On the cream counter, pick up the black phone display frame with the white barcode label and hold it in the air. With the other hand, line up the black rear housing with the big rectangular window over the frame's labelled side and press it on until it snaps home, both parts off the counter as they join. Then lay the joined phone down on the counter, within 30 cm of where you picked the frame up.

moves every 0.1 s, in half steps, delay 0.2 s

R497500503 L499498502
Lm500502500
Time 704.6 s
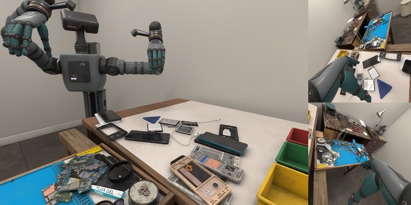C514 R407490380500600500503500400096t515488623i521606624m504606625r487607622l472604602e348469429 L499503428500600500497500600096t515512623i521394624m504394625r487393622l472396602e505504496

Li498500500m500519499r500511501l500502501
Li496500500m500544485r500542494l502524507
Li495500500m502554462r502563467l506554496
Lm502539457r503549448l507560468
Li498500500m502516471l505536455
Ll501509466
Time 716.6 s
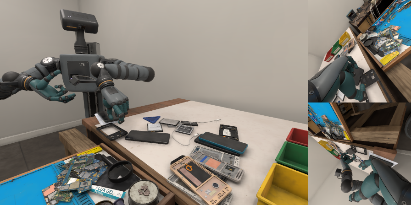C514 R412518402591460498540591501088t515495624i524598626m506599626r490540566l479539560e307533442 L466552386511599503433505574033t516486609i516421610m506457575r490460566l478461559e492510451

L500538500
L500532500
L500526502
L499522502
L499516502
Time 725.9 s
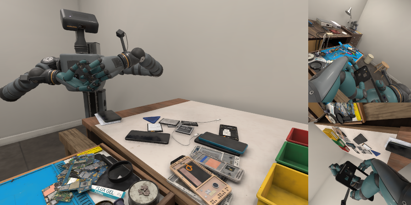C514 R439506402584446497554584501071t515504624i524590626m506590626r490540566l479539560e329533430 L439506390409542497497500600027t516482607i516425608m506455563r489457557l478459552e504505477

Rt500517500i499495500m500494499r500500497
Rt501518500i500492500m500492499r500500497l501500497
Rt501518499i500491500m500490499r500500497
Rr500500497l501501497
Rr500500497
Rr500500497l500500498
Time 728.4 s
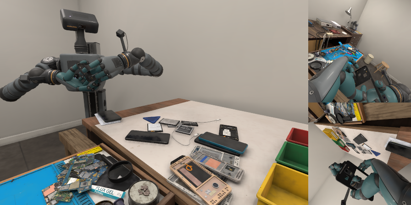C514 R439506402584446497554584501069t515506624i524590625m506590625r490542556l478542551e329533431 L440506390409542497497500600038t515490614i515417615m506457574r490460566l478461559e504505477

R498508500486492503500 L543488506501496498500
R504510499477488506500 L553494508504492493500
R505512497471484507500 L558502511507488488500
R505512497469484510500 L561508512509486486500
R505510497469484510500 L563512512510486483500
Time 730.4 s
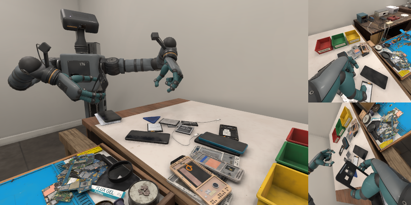C514 R446521400569513571546568443069t515506624i524590625m506590625r490542556l478542550e350518423 L512522401457588482437484576038t515490614i515417615m506457574r490459566l478461560e505497491

R508510500469484508500e519456495 L569524512513480478500
R509510502469484508500e522456497 L567526513513482478500
R509510502467484510500e525460500 L567526513513482478500
R509510502467484510500e523462503 L567530513512480481500
R509510504469484510500e524462505 L566532511512480481500e499514471
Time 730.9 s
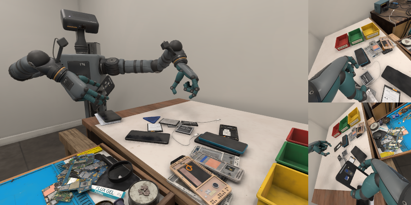C514 R449525400555540573551554432069t515506624i524590625m506590625r490542556l478542550e355507421 L532530404477597489421489560038t515490614i515417615m506457574r490459566l478461560e505500487

R509510504469484508500e520464507 L566538511513480478500e499514469
R507512504467484508500e524472506 L564544511513480478500e493512471
R507514504467484510500 L549556509508486484500e496516474
R509514504469484510500 L528570506504492491500
R510516506469484510500 L509572504503496495500
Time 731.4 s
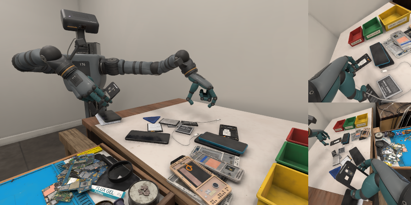C514 R451530400539566564558536427069t515506624i524590625m506590625r490542556l478542550e360497422 L552541407497600498410498544038t515490614i515417615m506457574r490459566l478461560e504503480

R508516506469484510500 L500554502
R508518506469484508500 L497532503
R508520506469484508500 L497512503
R510522506467482510500
R510524506467482510500
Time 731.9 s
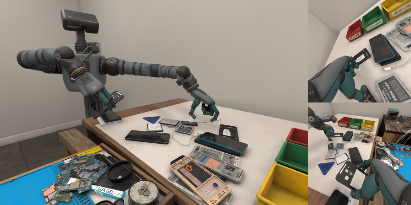C514 R454537400522587544568519429069t515506624i524590625m506590625r490542556l478542550e365494424 L555556407500600501409499541038t515490614i515417615m506457574r490459566l478461560e504506480

R508528506469484510500
R508536508469484510500e514520505
R508546508469484508500e517528502
R508558506471484507500e519534504
R506560507473486509500e517544504 Le497504497
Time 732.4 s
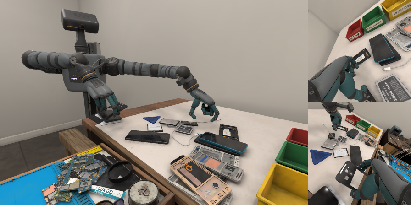C514 R457547400508598518578505438069t515506624i524590625m506590625r490542556l478542550e368496425 L555556407500600500409499541038t515490614i515417615m506457574r490459566l478461560e504506480

R506552507477488506500e514544505 Le499498494
R503540505483492504500e510536506
R501534504490494502500e510530506
R499522502494496501500e505522505
R496514501e509520504
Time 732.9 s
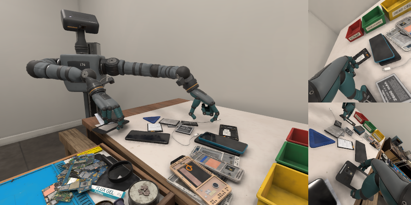C514 R459560400502600500584498446069t515506624i524590625m506590625r490542556l478542550e371506426 L555556407500600500409499541038t515490614i515417615m506457574r490459566l478461560e504507480

R497508503e509518504
hold
hold
hold
hold
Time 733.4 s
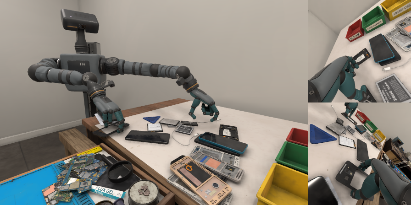C514 R459562400501600499585498447069t515506624i524589625m506590625r490542556l478542550e371508426 L555556407500600500409499541038t515490614i515417615m506457574r490459566l478461560e504506479

Rt500509500i500496500m500495500
Rt500501500i500500501m500499500
Rt500499500i500501500m500501500
R497502503t500498500i500501500m500501500
Rt500498500i500502500m500502500
Rt500497500i500502500m500502500
Rt500492500i500505500m500506500r500500503l500499503
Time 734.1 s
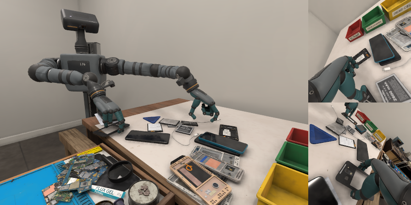C514 R459562400501600499585498447072t515504624i524592626m506592625r490542556l478542550e371508426 L555556407500600500409499541038t515490614i515417615m506457574r490459566l478461560e504506479

Rt500491500i500503500m500504500r500499503
Rt500492500m500502500r500498507l501498506
Rt501495500r500500504l501499503
Rt501499500r500499506l501499505
Rt500507501i499498500m500497500r500500503
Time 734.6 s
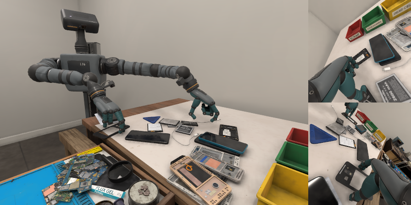C514 R459562400501600499585498447087t515495624i524596626m506597625r490541561l478540555e371508426 L555556407500600500409499541038t515490614i515417615m506457574r490459566l478461560e504506479

Rt500515502i499495501m500494500r500500499l501500500
Rt500520501i499492501m500491500l501500497
Rt501517501i500494501m500494500r500500497
Rt500496499i500505499m500505500r500500502l500500502 Lt504498501i500497500m500500501
Rt500491499i501508499m500508500r500500502 Lt528484503i501483502m500501515r500501504l500500501
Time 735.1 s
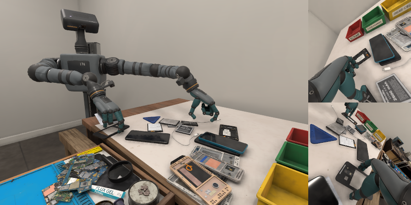C514 R458562400501600499585498447071t515504626i523590627m506590625r490541562l479539556e371508426 L555556407500600500409499541038t515490614i515417615m506457574r490459566l478461560e504506479

Rt500490498r500500502 Lt549463494i504465499m498471545r498491534l500500516
Rt500491498i500502499m500502500r500500502l500500501 Lt549443478i509451485m497418543r494449553l492478540
Lt524435465i509460480m499399511r493405529l481434534
Rt501500500i500499500 Lt495443464i507479484m501428484r495414498l481422507
Rt500503501 Lt483464478i503493493m501471483l490447487
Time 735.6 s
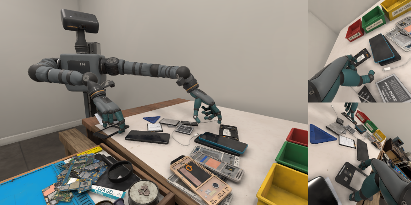C514 R459563400501600499585498447088t515494624i524597625m506597625r490540565l479539559e371508426 L555556407500600500409499541044t572444603i522370608m503401627r486430617l476450593e504506479

Rm500499500 Lt484483491m500490491r500486490l498481488
Rt500503501 Lt491495499m500494494r500493494l501494494
R499496502 L497504503t495498501m500495495r499494494l500496496
R499490502t500503500 L494512501l500496497
R499480502t500503500 L494522501
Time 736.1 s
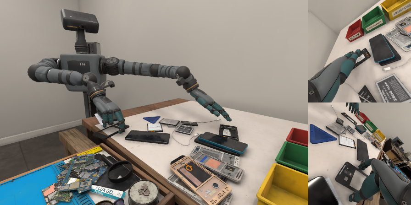C514 R459563400501600499585498447086t515495624i524596625m506597625r490541566l479539559e371508426 L555556407500600500409499541029t557396574i526356597m504348603r483358601l460380588e504506480

R497468503t500501500 L492532502r500499499
R497454503t500499500 L492534502
R499440502 L492528502
R497442503 L494522501
R497452503 L496518501
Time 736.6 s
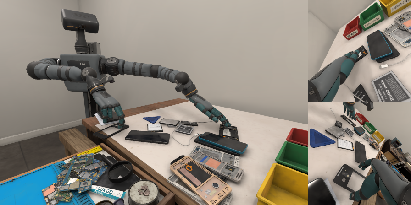C514 R459554400502600499585498447084t515498624i524596625m506596625r490541566l479539559e370503425 L554564407500600500409499541030t555396574i526356597m504346602r482355597l460377586e504508479

R499468502 L497512503
L497508503
L499504502
R497500503
Lm500501501
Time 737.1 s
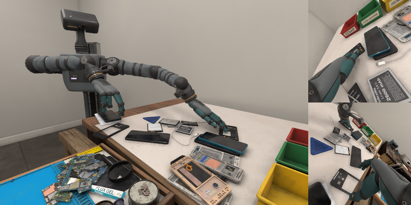C514 R459545400501600499585498447084t515497624i524596625m506596625r490541566l479539559e370499425 L553568407500600500409500541030t555396574i526356597m504346601r482355597l460377586e504509479

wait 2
L497502503m500501502
L497506503
Lm500502502
Lm500504504
Lm501506506
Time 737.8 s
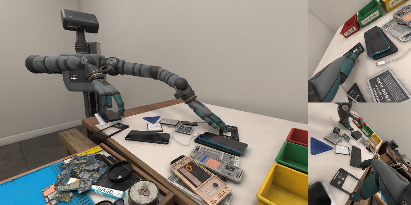C514 R458545400502600499585498447084t515497624i524596625m506596625r490541566l479539559e370499425 L554569407500600500409500541030t555396574i526356597m504345600r482355597l460377586e504509479

L497504503500500502500m501506506
Lm500502500
Lm500501499
L489504507
L484500510m500503502
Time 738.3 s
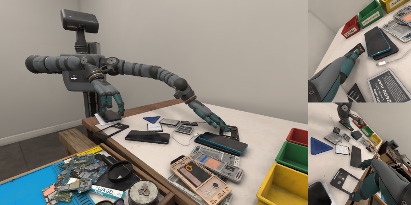C514 R459545400501600499585498447084t515497624i524596625m506596625r490541566l479539559e370499425 L554569407502600500409502541030t555396574i526356597m505346601r482355597l460377586e504509479

L477498514m500504504
L471498515
L469500518m500503503
L469500518m500503504
L469500518
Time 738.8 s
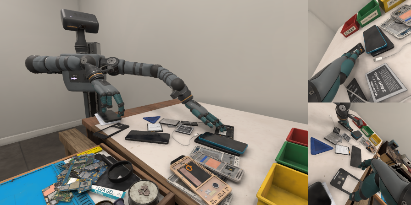C514 R459545400501600499585498447084t515497624i524596625m506596625r490541566l479539559e370499425 L549569409501600500409501542029t555396574i526356597m505347600r482355597l460377586e505506484

L469500518
L473500517m499504505
L479500513m499505506
L486500510m499505506
L489500507m500504505
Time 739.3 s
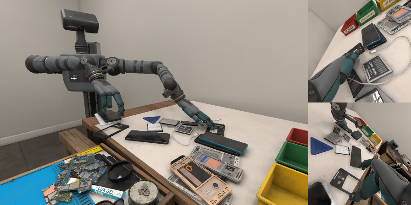C514 R459545400501600499585498447084t515497624i524596625m506596625r490541566l479539559e370499425 L542569413501600500409501541030t555396574i526356597m504346601r482355597l460377586e505501489

L493498504m500504505
L497496503
L496486501m500503504
L498476500
L500462500
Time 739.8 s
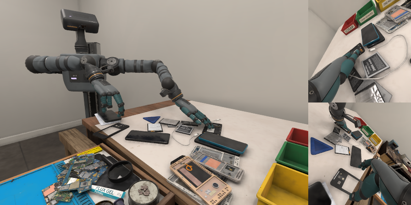C514 R459545400501600499585498447084t515497624i524596625m506596625r490541566l479539559e370499425 L540568414501600500409501541029t555396574i526356597m504348603r482355597l460377586e505500489

L504452501m500498498
L508454498m500497497
L511462495m500498497
L505478495
hold
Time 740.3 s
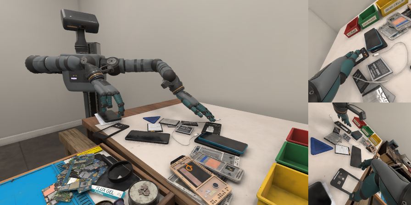C514 R459545400501600499585498447084t515497624i524596625m506596625r490541566l479539559e370499425 L541559414500600500409500541029t555396574i526356597m504347603r482355597l460377586e505499490

Lm500501500
L499498502m500501500
Lm500496496l500498497
Lt511508504i499505505m500501500r500502502
Lt523533520i494516515m499542518r501520516l501506506
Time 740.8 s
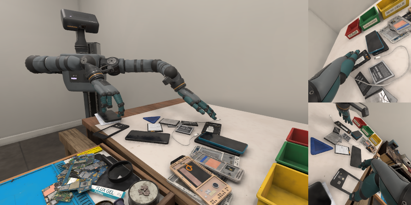C514 R459545400501600499585498447084t515497624i524596625m506596625r490541566l479539559e370499425 L542556413500600500409500541026t555396574i526356597m504352609r482355597l460377585e505499490

L499498502t514562538i491524520m500589505r504572519l506541519
Lt479584544i491530519m502593466r507597484l515574501
Lt441584529i495523512m503555448r506573454l516571467
Lt447553511i498513506r503529452l504538457
Lt469527498r501504477l505508475
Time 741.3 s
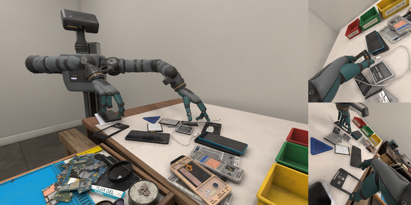C514 R459545400501600499585498447084t515497624i524596625m506596625r490541566l479539559e370499425 L542556413500600500409500541038t561471620i516387620m505450597r488448602l473441598e505499490

Lt489510497m500500497l504500494
L499498502t495497500i500503501l503499496
L504498501496500501500t498489501i500508502
L512496499493500504500t499486500i500511501
L518494500489500505500t500488495i500513499
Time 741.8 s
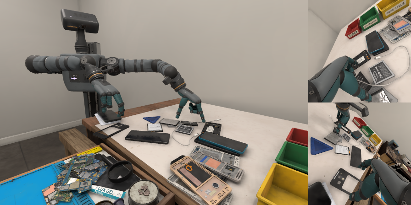C514 R459545400501600499585498447084t515497624i524596625m506596625r490541566l479539559e370499425 L543556413500600500409500542066t515508624i515396624m506456575r490460566l479461561e505499490

L524494498485502506500t500490489i500511493
L526494498485502508500t500496494
L526494496485500508500t500498494i500504492
L526494496483500506500t500496498i500502500m500500499r500500499
L526496498485500506500t500492498i500506501m500500497r500500498l500500498
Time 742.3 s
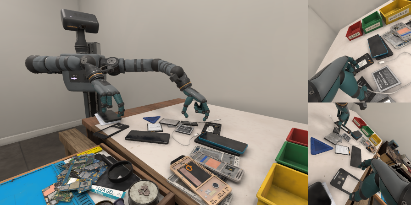C514 R459545400501600499585498447084t515497624i524596625m506596625r490541566l479539559e370499425 L549555411494599488409499542040t515491616i515415619m506456575r490460566l479461559e505498491

L526494498485500506500t499500500i500501498m500500499r500501500l500501500
L524494496483502508500m500500501r500500501
L526494496483502508500t500504500l500500501
L526494496485500506500
L526496498485500506500
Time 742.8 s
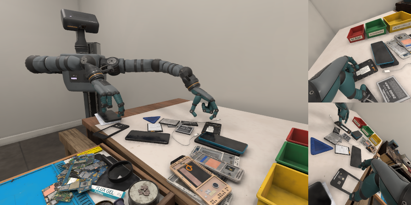C514 R459545400501600499585498447084t515497624i524596625m506596625r490541566l479539559e370499425 L557554409486595473410499543037t515489614i515418615m506456574r490460566l479461559e505500490

L526498498485500506500
L526502498485500506500
L522506497485500506500
L512514499
L500518502498500500500
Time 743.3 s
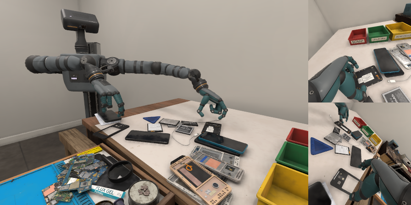C514 R459545400501600499585498447084t515497624i524596625m506596625r490541566l479539559e370499425 L564554407481590462410499544038t515490614i515417615m506456574r490460566l479461560e505503486

L497510503
hold
hold
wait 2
L495498503
L493498504
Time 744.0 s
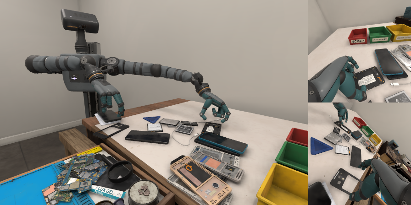C514 R459545400501600499585498447084t515497624i524596625m506596625r490541566l479539559e370499425 L566557407479588458410500544038t515490614i515417615m506456574r490460566l479461560e504506483

hold
hold
hold
L497502503
L494508501
L494516501
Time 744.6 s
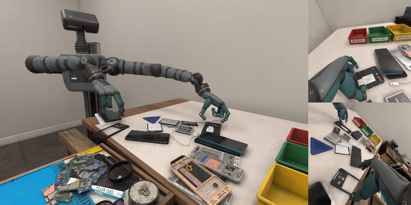C514 R459545400501600499585498447084t515497624i524596625m506596625r490541566l479539559e370499425 L566557407479588458410500544038t515490614i515417615m506456574r490460566l479461560e505506483

L495520503
L495518503
L497512503
L496504501
L495500503
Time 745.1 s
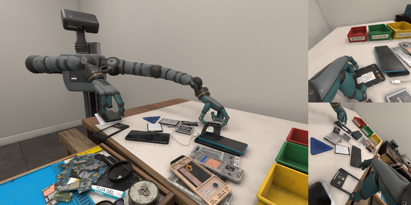C514 R459545400501600499585498447084t515497624i524596625m506596625r490541566l479539559e370499425 L566562407479588458410500544038t515490614i515417615m506456574r490460566l479461560e504508482

L495498503
hold
hold
L495504503
L495510503
L497512503
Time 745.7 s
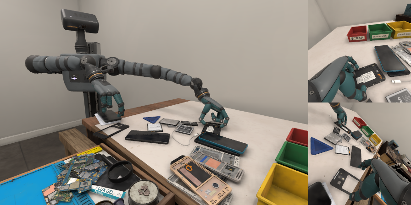C514 R459545400501600499585498447084t515497624i524596625m506596625r490541566l479539559e370499425 L566563407479588458410500544038t515490614i515417615m506456574r490460566l479461560e504508482

L497508503
L495508503i499499500
hold
hold
L495504503i500505493
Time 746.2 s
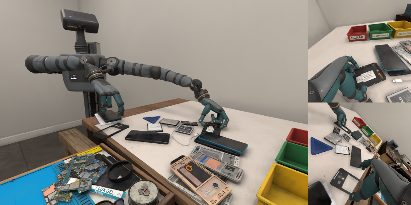C514 R458545400502600499585498447084t515497624i524596625m506596625r490541566l479539559e370499425 L566564407480588457410500543038t516490614i516417614m506456574r490460566l479461560e504509481

L495502503i500511494
Lt499497500i500503501
L494500501t499489499i501506503m500500498r500500498l500500498
Lt499482497i502511500m500500497r500500497l501500497
Lt500481497i502515498m500500497r500500497
Lt500482497i502516497m500500497r500500497l501499497
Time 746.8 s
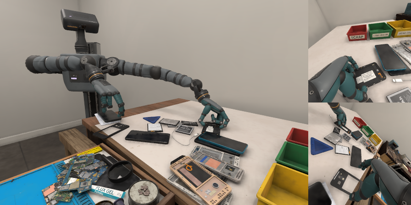C514 R459545400501600499585498447084t515497624i524596625m506596625r490541566l479539559e370499425 L566564407479588458410500543039t516491614i515418613m506456574r490460566l478461559e504509481

Lm500500497r500500497
Lm500500497r500500497l500500498
Lm500500497r500500497l500500498
hold
Lm500500497r500499497l500499498
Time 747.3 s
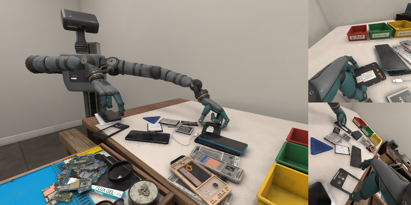C514 R459545400501600499585498447084t515497624i524596625m506596625r490541566l479539559e370499425 L566564407480588458410500543038t516490614i516418614m506456567r490460559l479460553e504509481

hold
Lm500500497l500499498
Ri500501500 Lm500499498r499499499
Rt517507501i500508498m500504500r500499501
Rt545535495i501525490m500515499r500498515l501498505
Rt556562478i502534482m499534494r497523547l497507529 Lr500498499l500499500
Rt535579460i502532479m498543485r492575547l487541544
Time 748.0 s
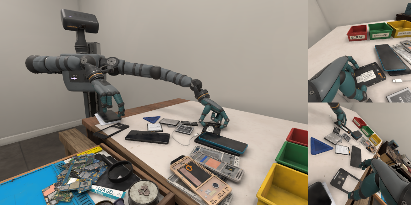C514 R459545400501600499585498447084t526501625i524602624m506599625r490540567l479539559e370499425 L566564407480588458410500543039t516490614i516418614m506455563r490458557l478459551e504509481

Rt497573456m498534482r493603510l477575523
Rt482545471i501509492m499516488l485570497
Ri501506494m500510490l494539484
Rt491506498m500506494r500508492l501512491
R499498502501502498500t495503499r500503497l501506494
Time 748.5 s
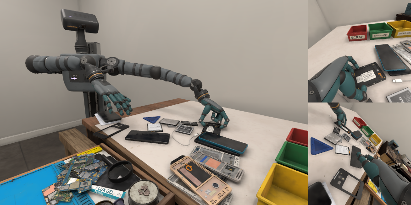C514 R459545400501600499585498447029t561601575i527641600m505649606r483642600l459616591e370499425 L566564407480588458410500543039t516490614i516418614m506455563r490457556l478458551e504509481

R505498505506504492500i500501499 L494496501
R513498509511506485500l500503497 L495492503
R515496513517508477500 L495484503
R518492516521510474500e491508496 L495480503
R518490514522512472500t501500500e495510497 L495478503
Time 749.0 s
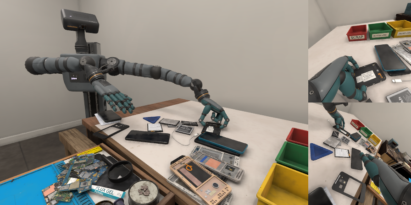C514 R461545401510599505582495443030t556604574i527644597m505653602r482645597l460623585e370501425 L566564407479588458410499544038t515490614i516417614m506455563r490457556l478458551e504509481

R518490514522512474500e496522499 L497478503
R515490513521510476500t501499500e494518499 L497480503
R511490510518508479500t499500500e498510499 L495484503
R505492505509504487500t498501500
L497494503
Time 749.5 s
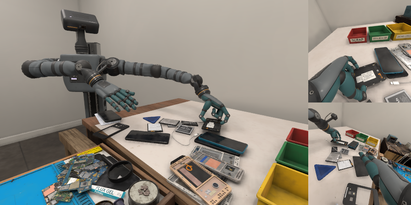C514 R468542405536590524573489433031t558603574i527644597m505653602r482645597l460623585e366505424 L566559407479588458410500544038t515490614i516417614m506455563r490457556l478458551e505507483

Rt498501500
L497498503
R497498505502502500500t501499500 L495496503
R499496506505504495500t501500500 L495486503
R503492505510504489500 L497474505
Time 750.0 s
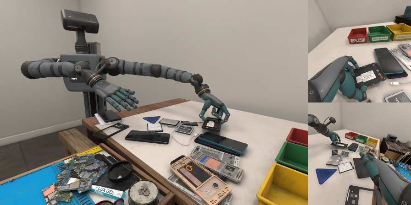C514 R469542406538589525572488432029t555604574i527644597m505653602r482645597l460623585e366505424 L566558406479588458410500544038t515490614i516417614m506455563r490457556l478458551e505506483

R505486505518506481500 L495458503
R508482506523510476500t499500500e491504498 L490448502
R508480508525512475500 L483442498498502500500
R508478506525512475500 L474442496
R507478504526510473500 L468444493500504500500
